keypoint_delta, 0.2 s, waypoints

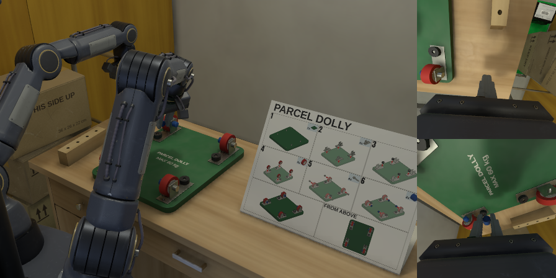R -142 678 1278, -24 89 38, -85 0 -52, 16. L -268 696 1471, 0 100 0, -82 0 57, 0. Base. Camera 1550, -1 50 87, 100 2 0

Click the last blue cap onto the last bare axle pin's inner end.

R500499499487500491515500508 L500499498501500501501500501 B485458544
